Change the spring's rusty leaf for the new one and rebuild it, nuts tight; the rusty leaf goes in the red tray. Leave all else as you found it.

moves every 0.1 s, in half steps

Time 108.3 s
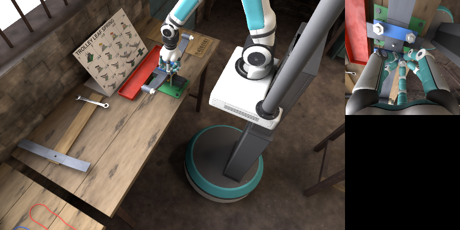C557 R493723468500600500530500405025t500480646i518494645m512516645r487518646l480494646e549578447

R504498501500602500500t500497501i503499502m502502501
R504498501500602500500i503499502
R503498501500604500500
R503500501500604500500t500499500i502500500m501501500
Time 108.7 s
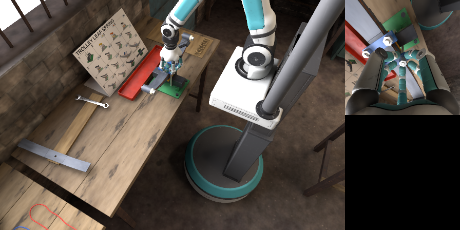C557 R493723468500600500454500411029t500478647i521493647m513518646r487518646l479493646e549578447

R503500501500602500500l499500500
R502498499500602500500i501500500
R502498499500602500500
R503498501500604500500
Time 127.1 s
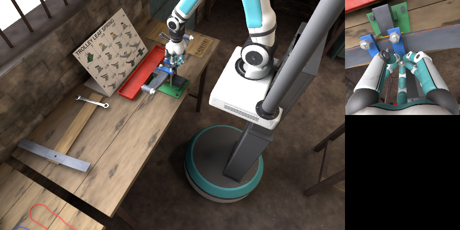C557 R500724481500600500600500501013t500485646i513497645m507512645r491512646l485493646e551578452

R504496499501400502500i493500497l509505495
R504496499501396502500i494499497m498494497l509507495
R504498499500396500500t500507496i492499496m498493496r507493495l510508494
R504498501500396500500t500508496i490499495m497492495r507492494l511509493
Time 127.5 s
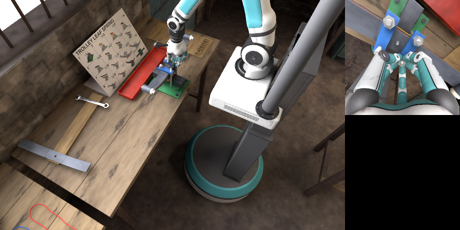C557 R500724481500600500570500571013t500485645i513497645m508511645r491512645l485494646e551578452

R504498501500396500500t500509495i489500494m495491494r508490493l513509492
R504498501500396500500
R504498501500396500500m494492495r506490494
R504498501500396500500
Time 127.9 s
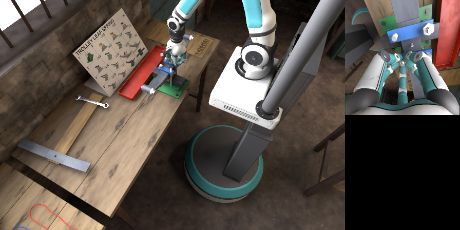C557 R500724481500600500499500600013t500485645i513496645m509510645r493512645l485495646e551578452

R504498501500396500500
R505498502500396500500
R505498502500398500500
R505498502500398500500
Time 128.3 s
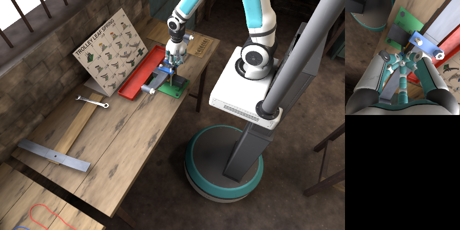C557 R500724481499600500428500570013t500485645i513496645m509510645r493513645l485495646e551578452

R505498502500396500500m492492494r504489493l512506492
R505498502500396500500
R505498502500396500500
R503498503500396500500
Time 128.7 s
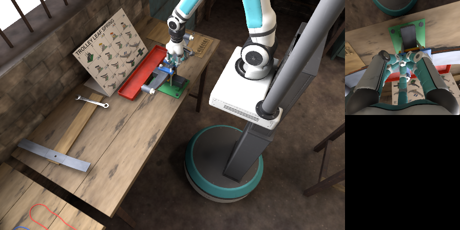C557 R500724481500600499400500498013t500486645i513496645m509511645r493513645l485495646e551578452

R503498503502396499500m492492494r503488494
R503498503502398499500
R503498503500398500500
R503498503500396500500
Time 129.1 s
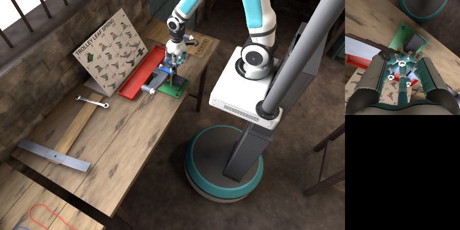C557 R500724481500600500431500428013t500486645i513496645m508511645r492513645l485495646e551578452

R503498503500396500500
R503498503500396500500
R503498503501396502500
R503498501501396502500
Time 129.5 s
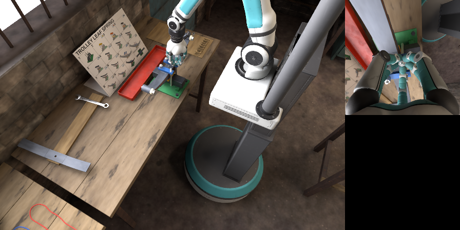C557 R500724481500600500503500400013t500486645i512496645m508511645r492513645l485495646e551578452

R503498501500404500500
R501498502500414500500
R503498501500440500500m493493494r504488493l514507491
R503498501500474500500
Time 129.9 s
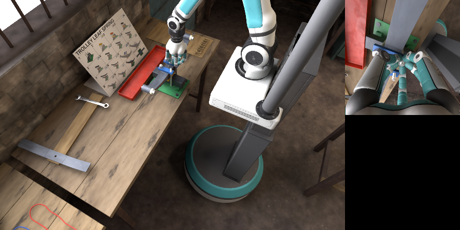C557 R500724481500600500554500416012t500486645i512496645m508511645r491512645l484495646e551578452

Rt500507497i492501496m495494496r502489495l512506493
Rt500505497i495500497m496496497r501491496l509505494
Rr502492496
Rt500503499i497500499m498498499r501496498l505503498
R503498501500502500500t500501500i499500500m500499500r501500500l501500500
R503498501500504500500t500499500i501500500m500501500r500501500l499500500
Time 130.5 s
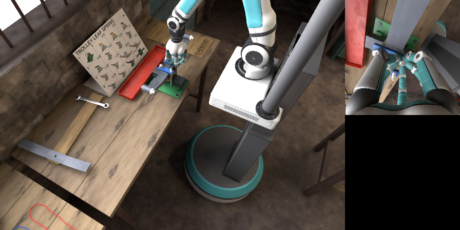C557 R500724481501600500554500416014t500485646i513496645m508512645r491513646l484495646e551578452

hold
R502500499500502500500t500499499m500501499r499500499l499500499
R502500499500504500500t500498500i501499500m501501500r499501500l499500500
R503500501501530502500t500496500i504498500m503504500r497503500l496499500
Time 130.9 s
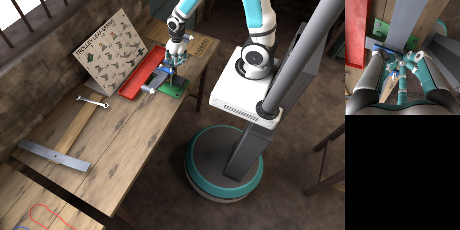C557 R500724481501600500552500415017t500483645i514496645m509513645r491515646l482494646e551578452

R503498501501570502500i504498500r497503500
R503498501500594500500i503499500m501502500l498499500
R502498499500602500500t500498500i503499500m501502500l499500500
R502498499500602500500t500498501i503499501m502502501r499501501l499500500
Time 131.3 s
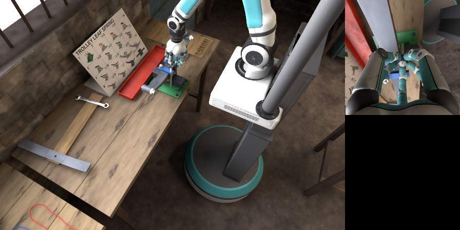C557 R500724481500600500491500400024t500480645i518494645m511516645r488517646l479493646e551578452

R503498501500602500500t500498501i503499502r499501501
R503500501500602500500t500498501m502502502r499501501
R503500501500602500500i502499501
R502498499500602500500i501500500
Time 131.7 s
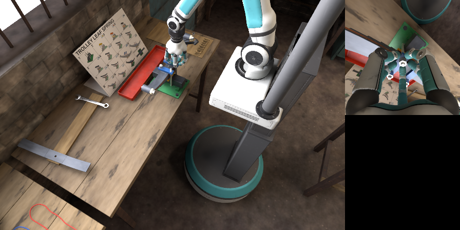C557 R500724481500600500424500435029t500478646i521493647m513518647r487518647l479493646e551578452

R502498499500602500500
R504498501500602500500
R504498501501602502500
R503498501501602502500
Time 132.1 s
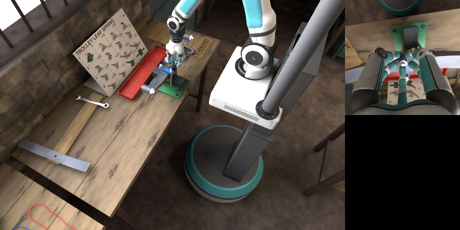C557 R500724481500600500400500508029t500477647i522493647m514519647r487518647l479493646e551578452

R502498499498602501500
R502500499498602501500
R503500501500602500500
R503498501500602500500
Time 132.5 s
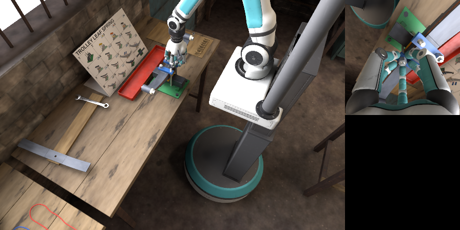C557 R500724481500600500435500576029t500477647i522493647m514518647r487518647l479493646e551578452

R503498501500602500500
R504498501500602500500
R504498501500602500500
R502498499500602500500
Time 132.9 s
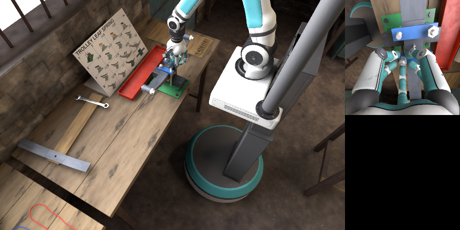C557 R500724481500600500507500600029t500477647i522493647m514518647r487518647l479493646e551578452

R502498499500602500500
R503498501500602500500l499499501
R503498501500602500500
R502500499500602500500
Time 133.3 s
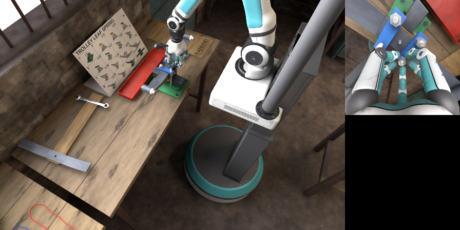C557 R500724481500600500575500566029t500477647i522493647m514518647r487518647l478493647e551578452

R502500499500602500500
R503498501500600500500
R503498501502590499500
R503498501502572499500
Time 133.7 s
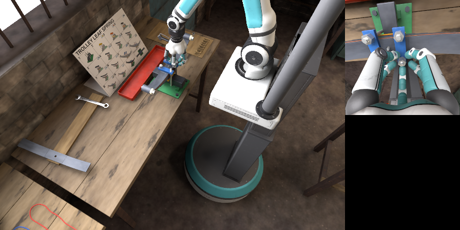C557 R500724481501600500600499498029t500477647i522493647m514518647r487518647l478492647e551578452

R502498499501540502500
hold
hold
R504498501500498500500t500501500i499500500m499499500r500499500l501501500
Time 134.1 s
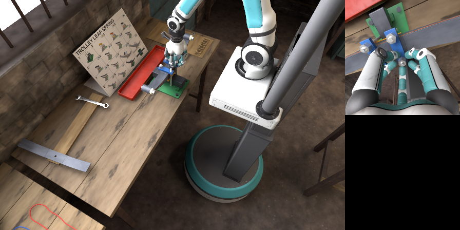C557 R500724481500600500598500480029t500477647i522493647m514518647r487518647l478492647e551578452

R504498501500496500500t500504500i496501500m497496500r502497500l505502500
Rt500505500i495501500m496495500r503496500
R503500501500496500500t500505500i495502500m496495500r503496500l506502500
Rt500505500i495502500m497496499r503496500l506502499
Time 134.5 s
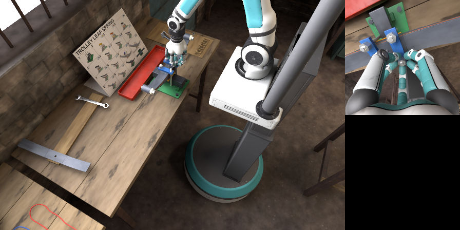C557 R500724481500600500598500483020t500482647i518494647m510514647r489515647l482494647e551578452

R502498499500498500500t500503499i496501498m497496498r502497498l505502498
R502498499500496500500t500505497i492502496m494492495r505493496l509503495
R503498501500490500500t500505496i492502495m494491494r505493495l509503494
R503498501500454500500t500507496i491503495m494491495r506491495l511504494
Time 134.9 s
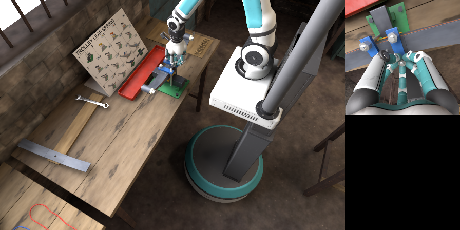C557 R500724481500600500599500487014t500485646i514495645m508511646r491513646l485495646e551578452

R503498501500416500500t500507497m494492495
R503496501500400500500r506491495l511505494
R503496501498398501500t500508496i490503495m493491494r507490494l513506493
R502498499498396501500t500509495i489504494m492490493r508489493l514506492
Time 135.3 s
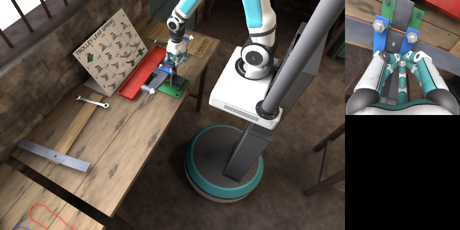C557 R500724481500600500584500554013t500485646i513496645m508511646r491512646l485494646e551578452

R504498501501396502500t500510495i488504493m492489492r508488492l514507491
R504498501501396502500
R504498501500396500500
R504498501499398498500i488503493l514507492
